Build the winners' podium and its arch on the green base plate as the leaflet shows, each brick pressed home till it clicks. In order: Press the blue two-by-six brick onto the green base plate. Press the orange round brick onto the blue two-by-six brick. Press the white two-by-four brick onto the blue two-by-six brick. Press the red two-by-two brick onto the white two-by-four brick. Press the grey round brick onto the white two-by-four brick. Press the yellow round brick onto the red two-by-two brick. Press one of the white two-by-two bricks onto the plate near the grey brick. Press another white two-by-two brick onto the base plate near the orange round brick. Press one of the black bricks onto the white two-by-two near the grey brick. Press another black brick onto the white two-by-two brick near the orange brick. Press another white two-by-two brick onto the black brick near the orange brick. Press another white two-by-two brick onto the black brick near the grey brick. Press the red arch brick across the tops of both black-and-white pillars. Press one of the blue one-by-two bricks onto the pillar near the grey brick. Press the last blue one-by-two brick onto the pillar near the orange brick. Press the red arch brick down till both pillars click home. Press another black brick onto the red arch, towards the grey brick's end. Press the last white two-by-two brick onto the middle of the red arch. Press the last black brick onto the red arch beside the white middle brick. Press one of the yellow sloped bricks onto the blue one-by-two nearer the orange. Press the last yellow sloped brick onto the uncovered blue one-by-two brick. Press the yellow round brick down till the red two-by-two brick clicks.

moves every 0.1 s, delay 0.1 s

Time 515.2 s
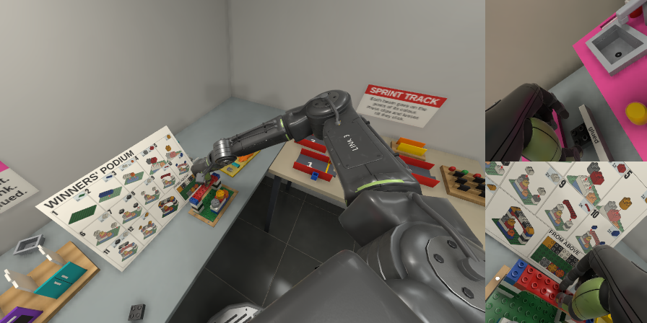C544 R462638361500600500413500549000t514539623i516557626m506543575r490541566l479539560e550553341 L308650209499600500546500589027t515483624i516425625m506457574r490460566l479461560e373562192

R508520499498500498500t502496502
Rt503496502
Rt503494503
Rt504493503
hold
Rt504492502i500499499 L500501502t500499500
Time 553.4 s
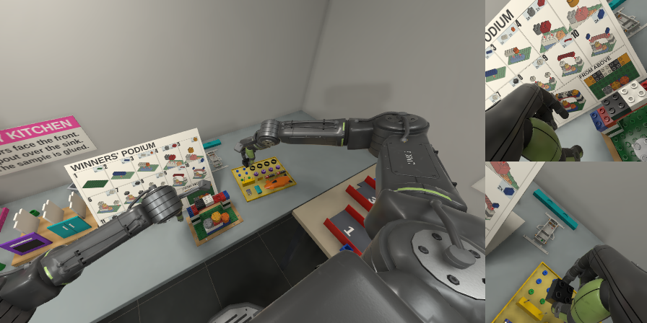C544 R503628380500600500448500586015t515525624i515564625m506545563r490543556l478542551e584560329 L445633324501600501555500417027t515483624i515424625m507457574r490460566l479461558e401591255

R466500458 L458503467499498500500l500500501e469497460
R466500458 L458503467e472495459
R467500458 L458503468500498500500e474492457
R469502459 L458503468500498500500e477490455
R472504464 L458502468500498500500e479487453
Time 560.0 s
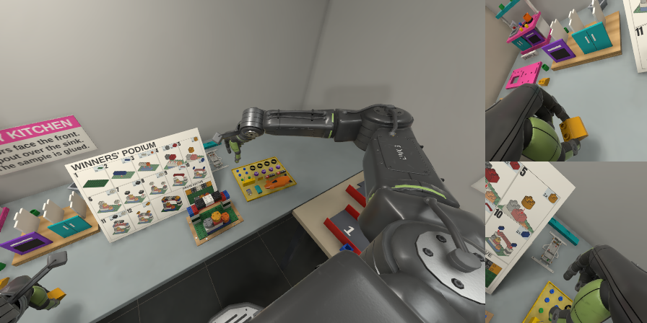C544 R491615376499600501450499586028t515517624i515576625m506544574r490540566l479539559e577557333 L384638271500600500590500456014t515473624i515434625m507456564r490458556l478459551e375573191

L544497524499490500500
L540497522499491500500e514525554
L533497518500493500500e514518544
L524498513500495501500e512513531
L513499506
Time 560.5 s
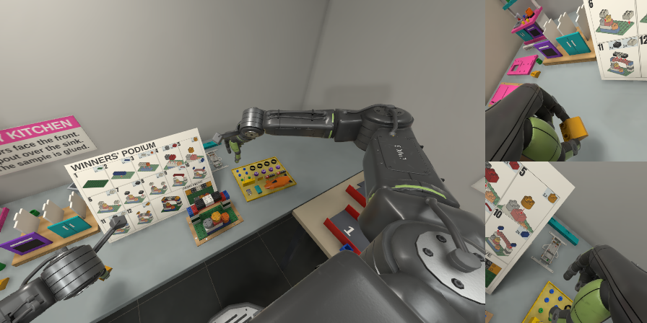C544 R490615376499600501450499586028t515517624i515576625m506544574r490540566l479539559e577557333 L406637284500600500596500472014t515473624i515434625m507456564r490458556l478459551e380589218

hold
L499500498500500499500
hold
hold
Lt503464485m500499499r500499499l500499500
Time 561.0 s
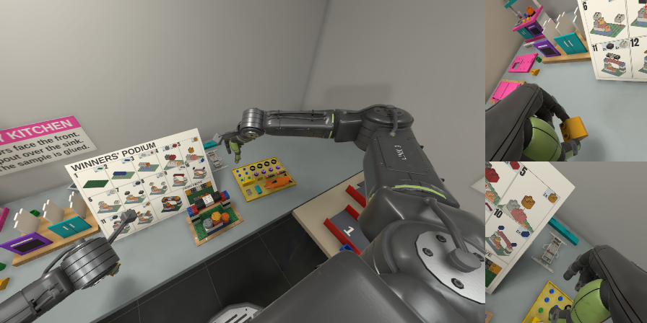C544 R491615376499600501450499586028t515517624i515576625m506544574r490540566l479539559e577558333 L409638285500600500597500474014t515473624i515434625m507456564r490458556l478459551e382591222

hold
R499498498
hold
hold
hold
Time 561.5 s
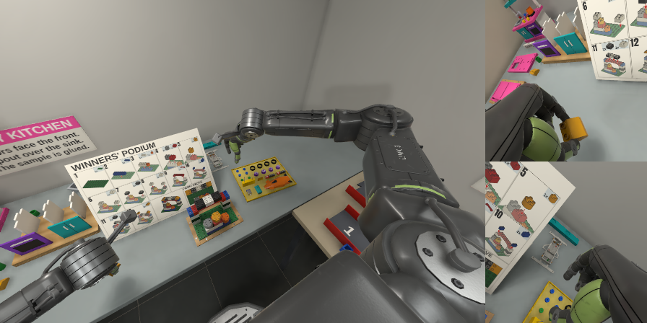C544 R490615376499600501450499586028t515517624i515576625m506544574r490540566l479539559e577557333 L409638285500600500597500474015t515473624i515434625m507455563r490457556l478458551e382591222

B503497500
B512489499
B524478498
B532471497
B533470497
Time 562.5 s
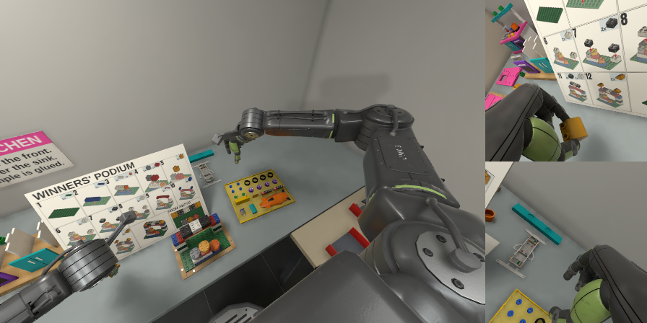C545 R490615374499600500450500586028t515517624i515576625m506544574r490540566l479539559e576557329 L409637283500600499597500474015t515473624i515434625m507455563r490457556l478458551e381590218

hold
hold
hold
hold
L501498497
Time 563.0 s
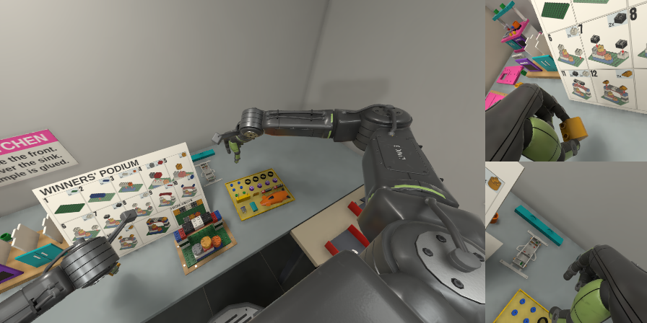C544 R490615376499600500450499586028t515517624i515576625m506544574r490540566l479539559e576558333 L409638286500600500597500474015t515473624i515434625m507455563r490457556l478458551e382591222

hold
hold
R500491499 L503486501500503500500
R500482500 L509473506500507500500
R500474500 L522470513500510500500e500484526
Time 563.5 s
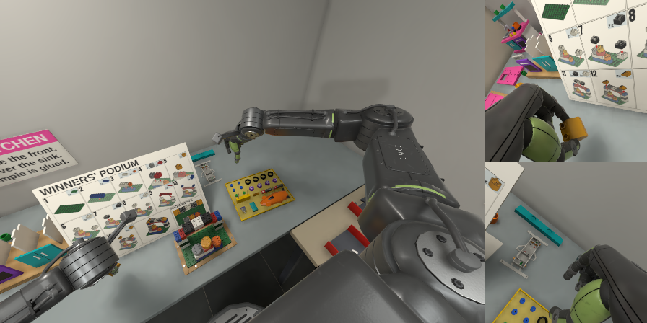C544 R490613376499600501450499586028t515517624i515576625m506544574r490540566l479539559e577557333 L410635286500600500596500472015t515473624i515434625m507455563r490457556l478458551e382590223

R500472499 L534474520500512500500e504478541
R500475499 L542482525500513500500e512480548
R500482499 L545491527500513500500e518481549
R500489499 L546496528500513500500e521476549
L546498528500513500500e524472547
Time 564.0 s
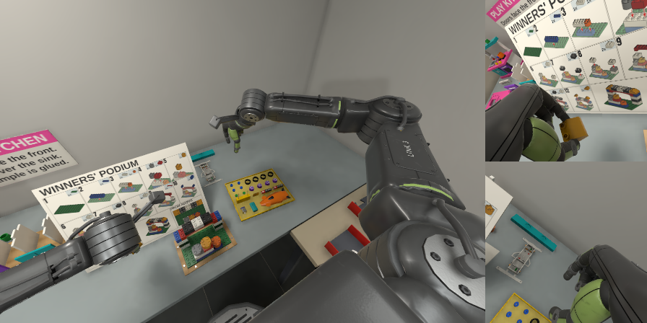C544 R490601376499600501450499586028t515517624i515576625m506544574r490540566l479539559e577553333 L428624297500600500588500452015t515473624i515434625m507455563r490457556l478458551e386580244

L546499528500513500500e527469544
L546499528500512500500e530475539
L545499527501512499500e533488532
L545499527501513499500e532496526
L545500527500513500500e535499524
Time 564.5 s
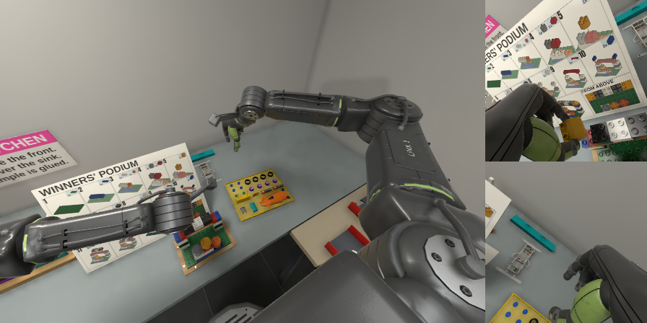C544 R490601376499600501450499586028t515517624i515576625m506544574r490540566l479539559e577552332 L453624313500600500574500432015t515473624i515434625m507455563r490457556l478458551e402568266

L545503527500513500500e536503521
L542512525501513499500e533520513
L535520521501512499500e528535504
L520524511501508500500e518536497
L506523503501504500500e508530493
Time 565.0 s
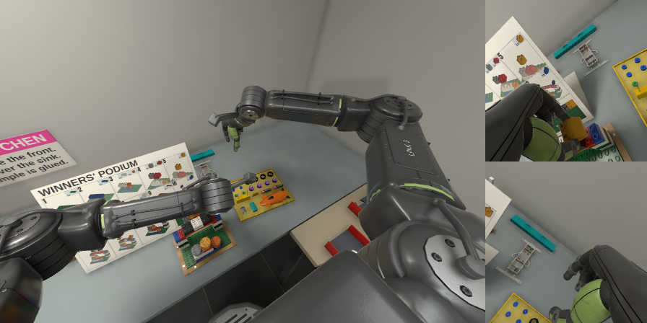C544 R490600376499600501450499586028t515517624i515576625m506544574r490540566l479539559e577552332 L477629328500600499555500417015t515473624i515434625m507455563r490457556l478458551e420574275

L499515499e502519494
hold
hold
hold
L496503495501500499500e495509494
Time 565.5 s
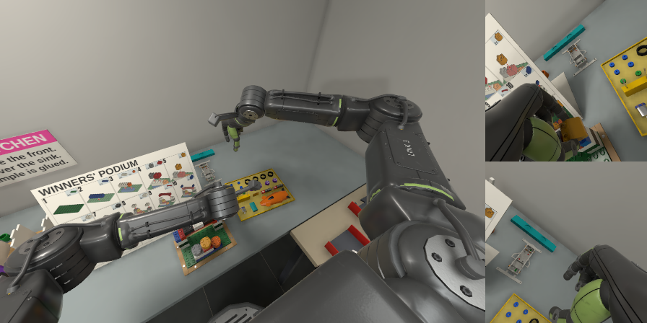C544 R490600376499600501449499586028t515517624i515576625m506544574r490540566l479539559e577552333 L478636329500600500552500415015t515473624i515434625m507455563r490457556l478458551e422582274

L492507491502500498500e490513490
L493507493
L496504497
L497502501
L497500502
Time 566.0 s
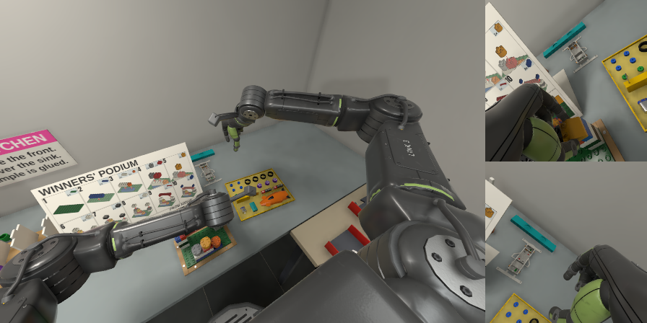C544 R490600376499600501449499586028t515517624i515576625m506544574r490540566l479539559e577552333 L476639327502600502552501415015t515473624i515434625m507455563r490457556l478458551e419586271

L498500499
L500500497
L499500498
L498500499e501506497
L499504499
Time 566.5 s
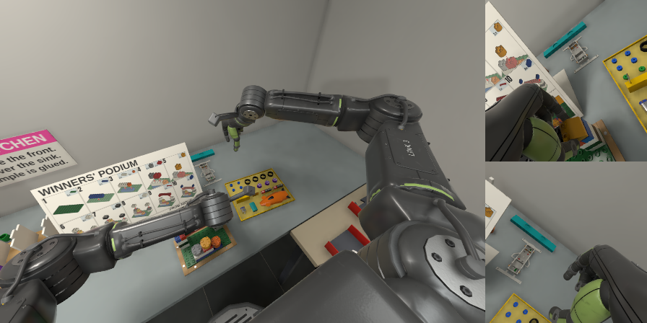C544 R490600376499600501449499586028t515517624i515576625m506544574r490540566l479539559e577552333 L476639327501600502552501415015t515473624i515434625m507455563r490457556l478458551e419586270

L500508499
L500510498499500500500
L499510498
hold
hold
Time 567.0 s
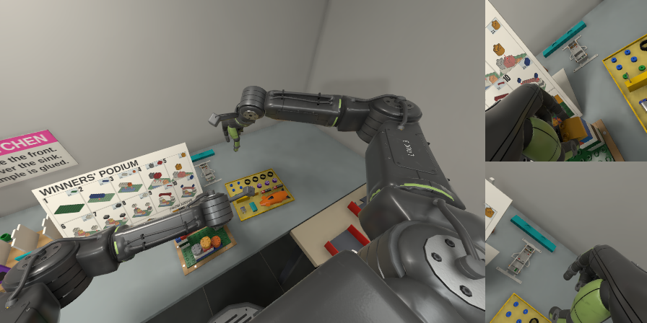C544 R490600376499600501449499586028t515517624i515576625m506544574r490540566l479539559e577552333 L476640328502600502552501415014t514473624i515434625m507455563r490457556l478458551e419589270

L499505498t504472490i505527489
L500501498500500500500t501490498i502510498
L500501498t500501500i500499500
Lt499503500i499497500
Lt500504500i500495500
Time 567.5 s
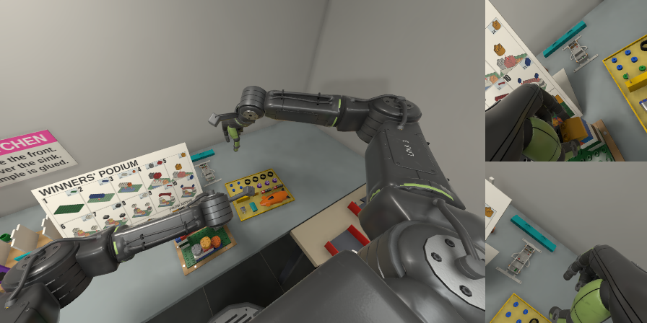C544 R490601376499600501449499586028t515517624i515576625m506544574r490540566l479539559e577552333 L476640328502600502553501415017t515475624i515433625m507455563r490457556l478458551e419589270

L500497498t500509500i500491500m500501505r500500503l501502503
L500485498t501507500m500502507r500501503l500501503
L496473497500499500500t501504500i500497500m500502507r500502507l501502505
L479475490500495500500m499500506r500501504l500501503e484489497
L462483482500491500500m499500505e472493488
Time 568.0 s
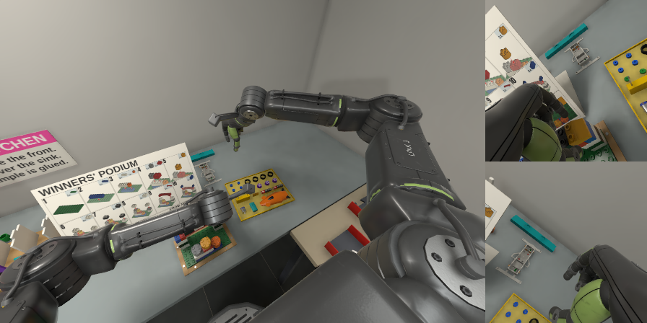C544 R490600376499600501449499586028t515517624i515576625m506544574r490540566l479539559e577552333 L475635327502600502553501415029t515483624i515423625m507457569r490459560l478460554e418587270

L453491479500489500500t500499500r500500502l500500502e467497481
L450496478500488500500e467499477
L450498477500488500500r500500502e468500474
L451499477500488500500r500500502l501500502e469499472
L451499478499488500500r500500502e470498470
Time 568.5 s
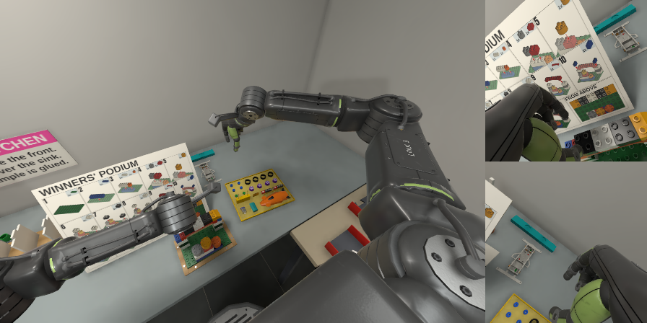C544 R490600376499600501449499586028t515517624i515576625m506544574r490540566l479539559e577552333 L451630317501600502569501428027t515482624i515424625m506457574r490459564l478461558e401585259

L451499478499489500500e472496469
L451500478500489501500e473495467
L450499478500488501500e476494466
L451499478500488500500e478493464
L451500477500489500500e480492463
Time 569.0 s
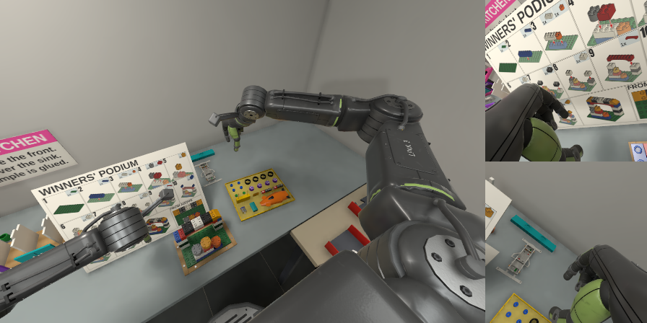C544 R490600376499600501449499586028t515517624i515576625m506544574r490540566l479539559e577552333 L424630305500600502583501445027t515482624i515424625m506457574r490459566l479461559e386583241

L451499478499489500500e482491464
L451499478499488500500e484490464
L451499478500488500500
L451499478500488500500
L451499478500489500500
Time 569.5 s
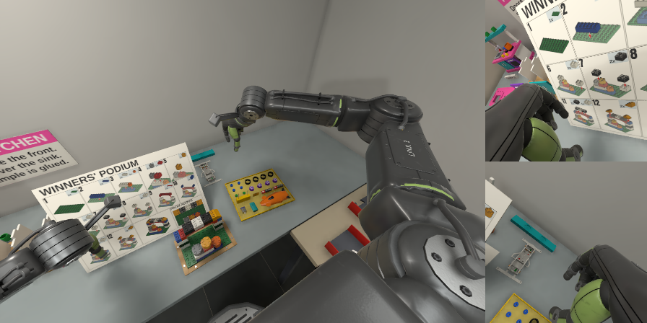C544 R490600376499600501449499586028t515517624i515576625m506544574r490540566l479539559e577552333 L397630293500600502593500464027t515482624i515424625m506457574r490459566l479461559e376578220

L451499478500489500500
L451499478500488500500e495487473
L451499478500488500500
L451499478500488501500
L452499478500489501500
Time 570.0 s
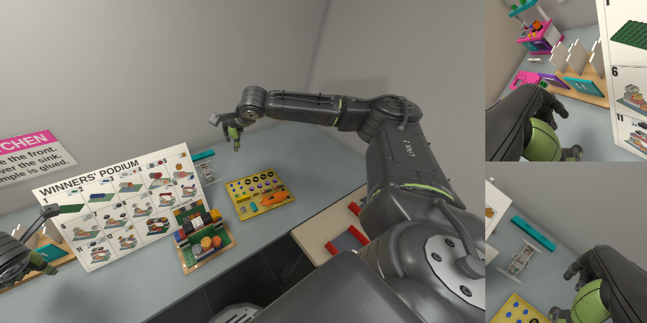C544 R490600376499600501449499586028t515517624i515576625m506544574r490540566l479539559e577552333 L369631282501600501599500486027t515482624i515424625m506457574r490459566l479461559e373572204

L452499479500489500500
R501499499 L451498479500488500500
L452499478500488500500
L452499478500489500500e499493496
L452499478500489500500
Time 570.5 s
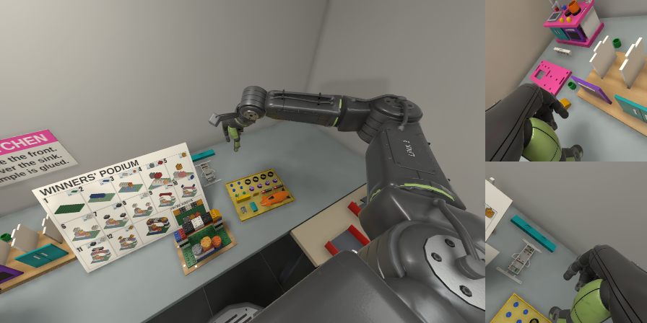C544 R490600376499600501449499586028t515517624i515576625m506544574r490540566l479539559e578552333 L342631270500600501600500508027t515482624i515424625m506457574r490459566l479461559e373569196

L452500479500488501500
L454508479500488501500
L458517482500489501500
L468529487500489501500
L479538491500490500500
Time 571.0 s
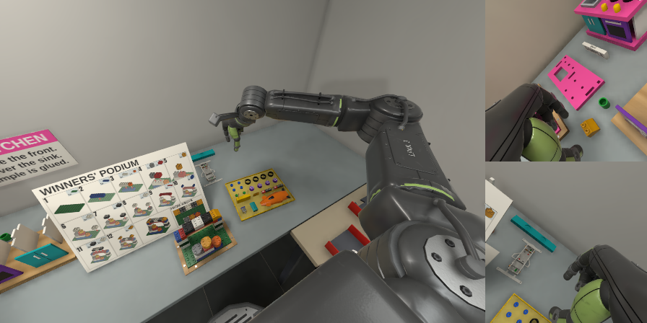C544 R490600376499600501449499586028t515517624i515576625m506544574r490540566l479539559e578552333 L316635259500600501596499529027t515482624i515424625m506457574r490459566l479461559e373569198

L491535496500493501500
L499526499500497501500
L502514500500499501500
hold
hold
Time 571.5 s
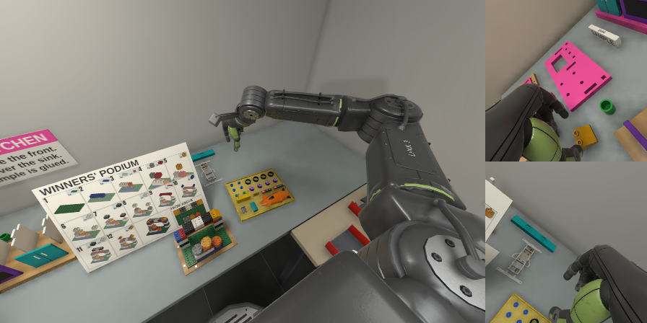C544 R490600376499600501449499586028t515517624i515576625m506544574r490540566l479539559e578552333 L310651256500600500592500539027t515482624i515424625m506457574r490459566l479461559e375576205

hold
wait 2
L502499500
L503498501
hold
hold
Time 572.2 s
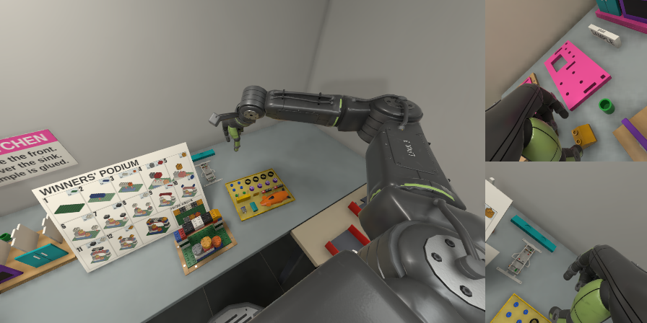C544 R490600376499600501449499586028t515517624i515576625m506544574r490540566l479539559e578552333 L311651256500600500592500539027t515482624i515424625m506457574r490459566l479461559e375576205

hold
L501514500t500498500i500502500
L502527500t500489499i501511499m500500498r500500499l500500498
L502524499t500496500i500504500m500500501r500501500l500501500e503510512
L501512499t500497501i500503501m500500501
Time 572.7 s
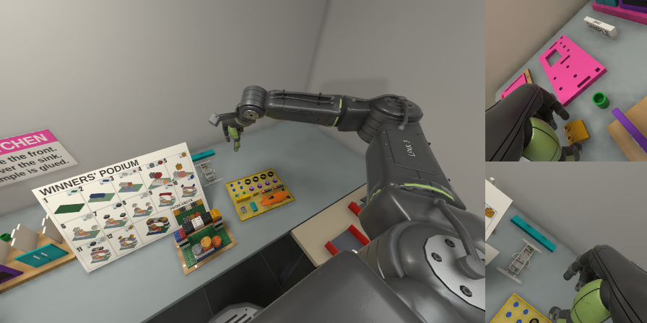C544 R490600376499600501449499586028t515517624i515576625m506544574r490540566l479539559e578552333 L311658257500600500592500539019t515477624i516430625m506457573r490459565l479461559e376579208

L501503499t500503501i500502501l500500501
Li500504500
Lt500502500i500506500
L501496500i500506500
L501484500
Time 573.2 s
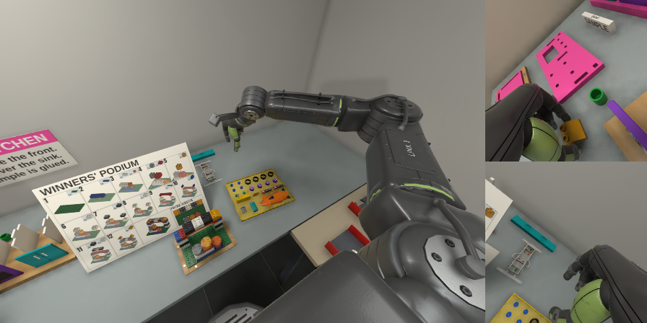C544 R490600376499600501449499586028t515517624i515576625m506544574r490540566l479539559e578552333 L311661256500600500592500539019t515479625i516433626m506457574r490460566l478461560e376580209

L503471500t500496499i500503499
L515463503t501480496i502516495m500500498r500499499l501500499
L530464508t503467489i505529487m500500497r500500497l501500497
L543475512t505460484i507536481m500500497
L551488515t504462485i507536481m500500497r500500497l501500497e499496497
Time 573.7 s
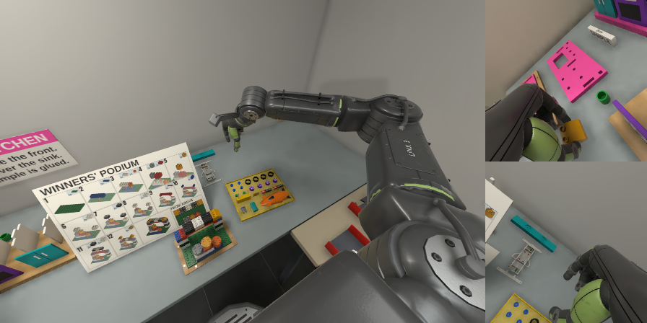C544 R490600376499600501449499586028t515517624i515576625m506544574r490540566l479539559e578552333 L319645259499600501592500539015t515476624i515436625m506457572r490460564l479461558e374574202

L554497516499500499500t504462485i507537481m500500497r500500497l501499498e500501504
L555501516m500500497l501499498e501505508
L555502516i507537481m500500497r500500497l500500498e502509511
L555502516e502509515
L554502516t505462484m500500497r500499497l500500498
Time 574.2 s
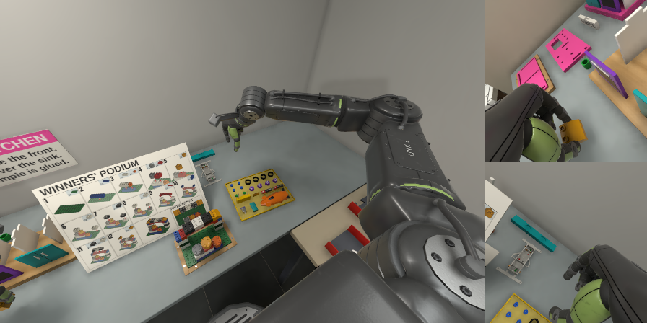C544 R490600376499600501449499586028t515517624i515576625m506544574r490540566l479539559e578552333 L348644268500600500592500539015t514476624i516436625m506456568r490460560l479460554e374575203

L552502515500501500500
L546502511500505500500m500500497l500499498
L537501507499509500500
L526500504499513499500m500499498r500499499l500499499
L518500502500517499500
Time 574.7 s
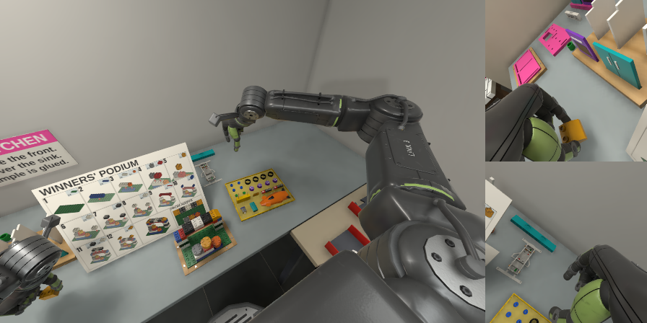C544 R490600376499600501449499586028t515517624i515576625m506544574r490540566l479539559e577552333 L372645275499600500595501530015t514476624i515436625m506456564r490459557l479459552e376580210

L514500500500519500500
L514500500500519500500r499499499l500499499e498495493
L514500500501519499500e498493492
L514500500501519500500
L515500499500519500500
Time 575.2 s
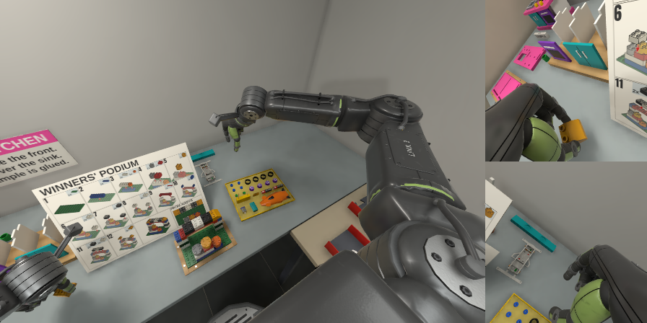C544 R490600376499600501449499586028t515517624i515576625m506544574r490540566l479539559e577552333 L380646275500600500600500495015t514476624i515436625m506455563r490458556l478458551e375579207

L515499499500518500500
L514499499500518500500
L514499499500519500500
L514500498500519500500
L514500498500518500500
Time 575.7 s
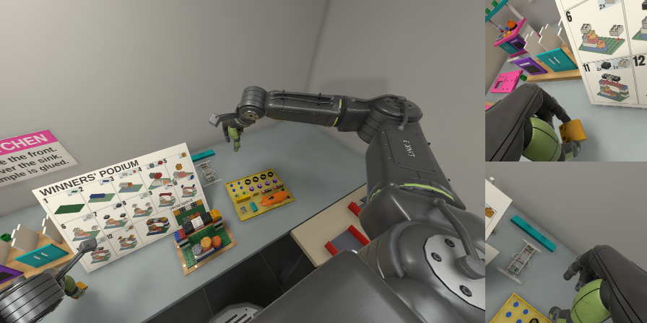C544 R490601376499600501449499586028t515517624i515576625m506544574r490540566l479539559e577552333 L388646275500600500592500460015t514476624i515436625m506455563r490458556l478458551e375577201

L514499498501518500500
L515499497501519499500
L515499496500519499500
L514499497500518500500
L514499497500518500500e499492493
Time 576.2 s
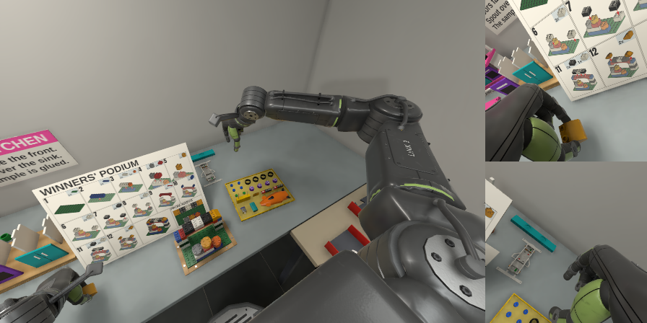C544 R490601376499600501449499586028t515517624i515576625m506544574r490540566l479539559e577552333 L396646274501600500572500431015t514476624i515436625m506455563r490458556l478458551e375574195

L514500496500519500500
L514499497501519500500
L514499496500519500500
L514499495500519500500
L513499496500517500500
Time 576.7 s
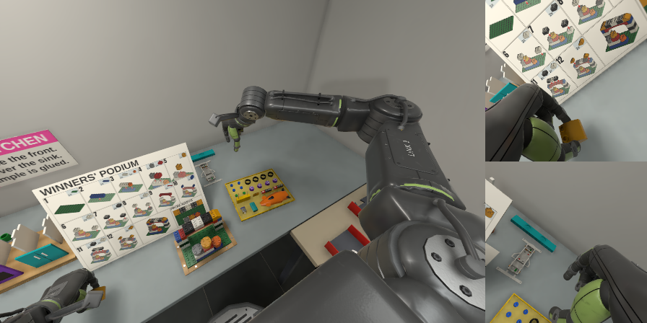C544 R490601376499600501449499586028t515517624i515576625m506544574r490540566l479539559e577552333 L404646273500600500543500410015t514476624i515436625m506455563r490458556l478458551e374571190

L509499498500510500500
hold
hold
L500499499
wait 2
L500499498
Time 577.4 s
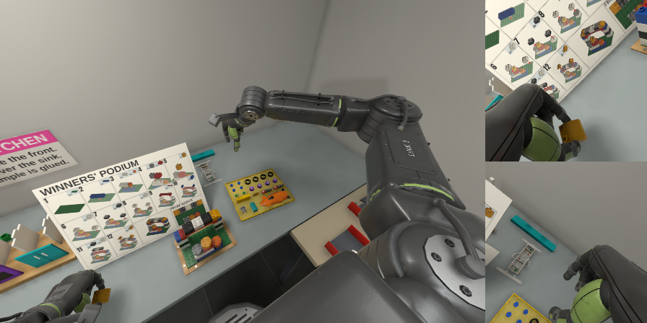C544 R490601376499600501449499586028t515517624i515576625m506544574r490540566l479539559e577552333 L406646272500600500532500405015t514476624i515436625m506455563r490458556l478458551e375570189

L500500498
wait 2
L500499499
hold
L503499498500505500500
L509499497500512500500
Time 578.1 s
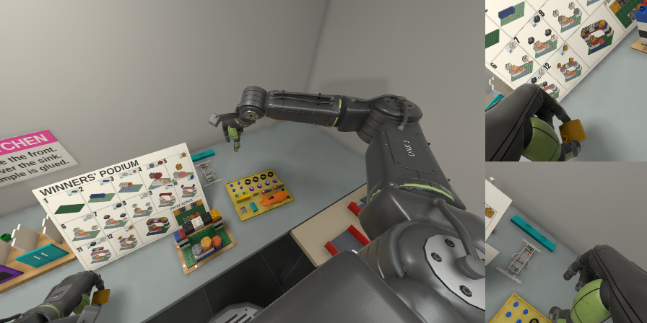C544 R490601376499600501449499586028t515517624i515576625m506544574r490540566l479539559e577552333 L406646272500600500532500405015t514476624i515436625m506455563r490458556l478458551e375570188

L514499496500517500500
L515499496500519500500
L514499496501519500500
L514499496500519500500
L514499496500519500500
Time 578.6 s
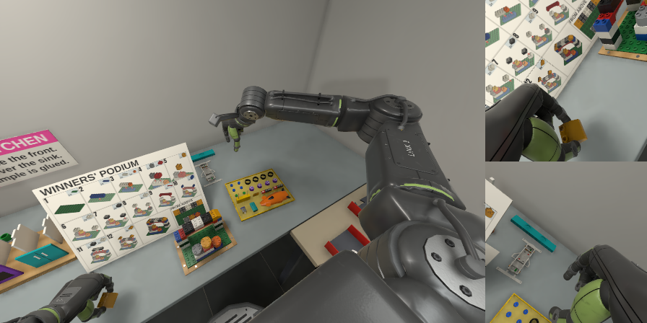C544 R490601376499600501449499586028t515517624i515576625m506544574r490540566l479539559e577552333 L413646270500600500502500400015t514476624i515436625m506455563r490458556l478458551e375568186

L514499497500519499500
L515499496500519499500
L515498496500519500500e497494508
L515499496500519500500
L514499498500518500500
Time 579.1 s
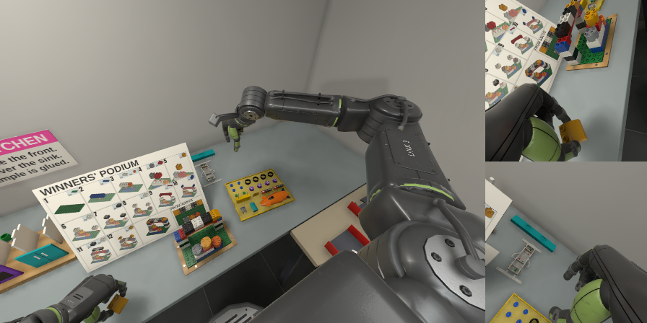C544 R490600376499600501449499586028t515517624i515576625m506544574r490540566l479539559e577552333 L420646268500600500466500406015t514476624i515436625m506455563r490458556l478458551e374566188

L515498499500518500500
L515498499500519500500
L515498500500519500500
L514497501500519500500
L514496502500519500500
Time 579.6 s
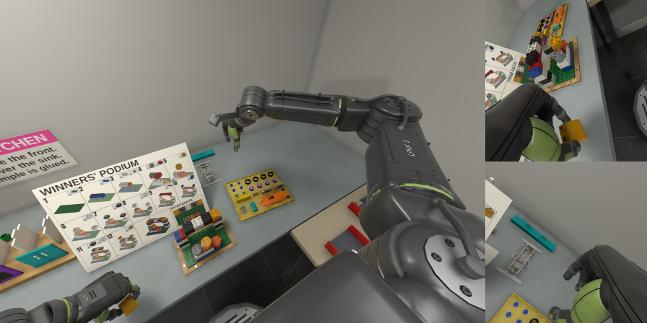C544 R490600376499600501449499586028t515517624i515576625m506544574r490540566l479539559e577552333 L428646268500600500436500423015t514476624i515436625m506455563r490458556l478458551e372564195

L514496504500519500500e498495526
L514496505500519500500
L513496506500519500500
L512496507500519500500
L510495508500519500500
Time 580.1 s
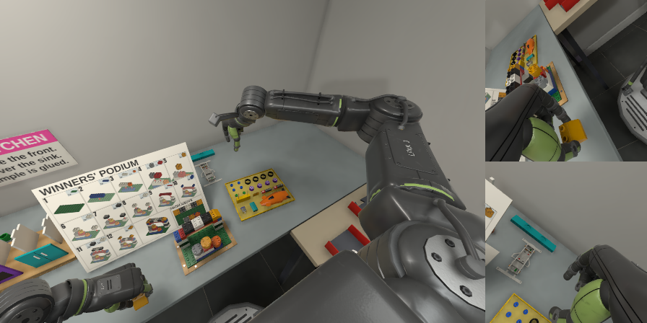C544 R490600376499600501449499586028t515517624i515576625m506544574r490540566l479539559e577552333 L435644270500600500413500451015t514476624i515436625m506455563r490458556l478458551e372562208

L510494509500519500500
L509494510500519500500
L508495511500519500500
L506495511500519500500e506500527
L505495511500518500500
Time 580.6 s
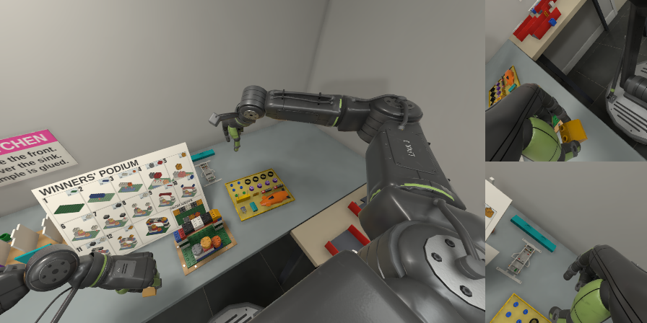C544 R490600376499600501449499586028t515517624i515576625m506544574r490540566l479539559e577552333 L440642276500600499401500485015t514476624i515436625m506455563r490458556l478458551e373563222

L505494512500518500500
L504494512500519500500
L503494512500519500500
L503495512500519500500
L503495512501519500500e513499527
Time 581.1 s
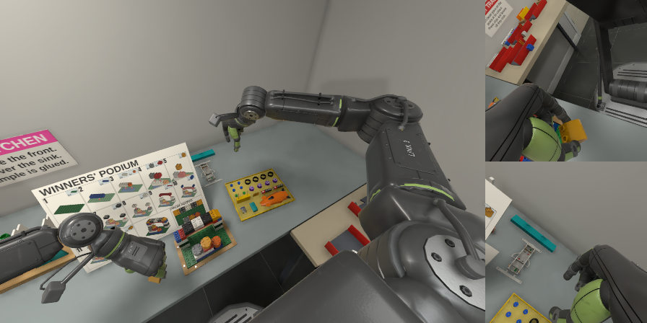C544 R490600376499600501449499586028t515517624i515576625m506544574r490540566l479539559e577552333 L442639283500600499402500520015t514476624i515436625m506455563r490458556l478458551e378564236

L503495512500518500500
L503494512500518500500
L503494512500519500500
L503495512500519500500
L503495512500518500500
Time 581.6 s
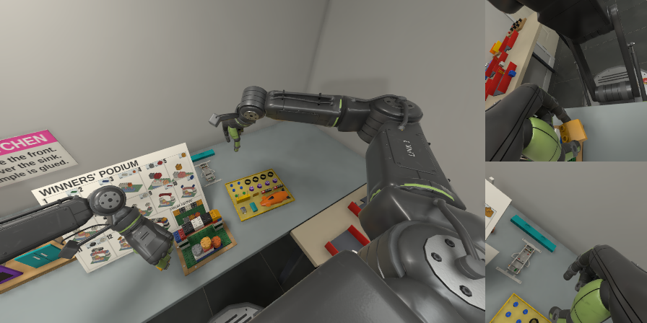C544 R490601376499600501449499586028t515517624i515576625m506544574r490540566l479539559e577552333 L444637290500600500416500554015t514476624i515436625m506455563r490458556l478458551e385564249

L502495512501518501500e518496523
L502494512501519501500e519494523
L503494512500519500500
L504494518500515500500
L506491530500509500500
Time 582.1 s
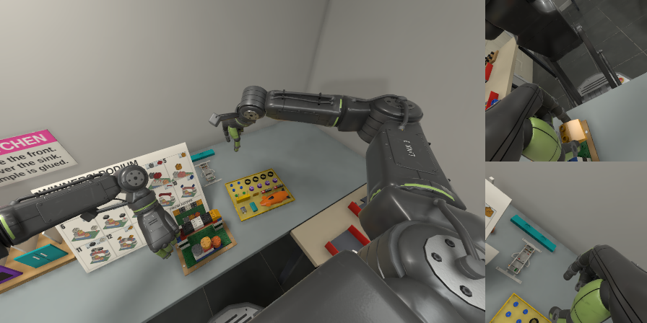C544 R490600376499600501449499586028t515517624i515576625m506544574r490540566l479539559e577552333 L445634298500600500440500580015t514476624i515436625m506455563r490458556l478458551e395563261

L506496530500505500500
L504508519
L501513507
L500507501
hold
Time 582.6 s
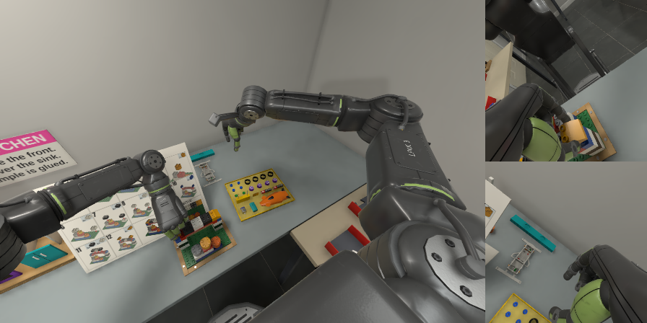C544 R490600376499600501450499586028t515517624i515576625m506544574r490540566l479539559e577552332 L447636309500600499448501585015t514476624i515436625m506455563r490458556l478458551e406565270

hold
hold
L503502499
L506506499500499500500
L504506499e505502502
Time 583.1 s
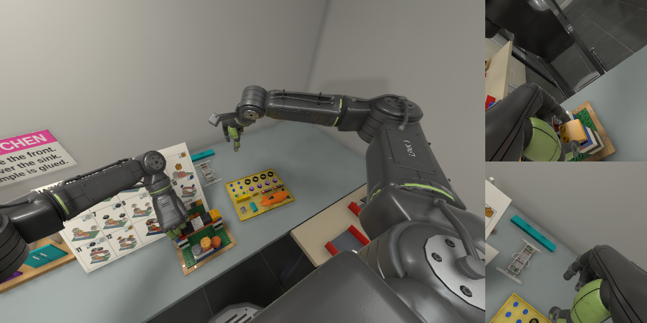C544 R490600376499600501449499586028t515517624i515576625m506544574r490540566l479539559e577552332 L448637310500600500448500585015t514476624i515436625m506455563r490458556l478458551e407566270

L500505500e505501503
L499502501
L499500501
L500500500
L501500498
